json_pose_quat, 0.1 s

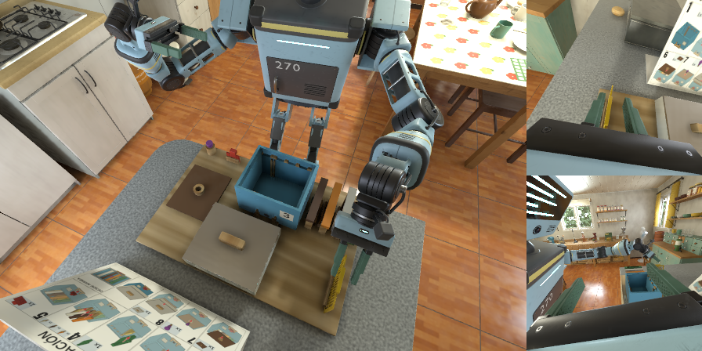R 396 -253 379, 13 99 -7, 98 -11 16, 110. L 793 232 167, 76 -11 -64, -14 -99 0, 32. Base. Camera 958 111 743, -52 -17 -84, -28 96 -2
{"right": {"position": [0.396, -0.253, 0.379], "rotation": [0.408, -0.508, -0.526, -0.546], "gripper": 0.110}, "left": {"position": [0.793, 0.232, 0.167], "rotation": [0.029, 0.904, -0.063, 0.422], "gripper": 0.032}, "base": [0.000, 0.000, 0.000]}

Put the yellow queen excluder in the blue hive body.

{"left": {"position": [0.793, 0.234, 0.156], "rotation": [0.028, 0.904, -0.061, 0.422]}}
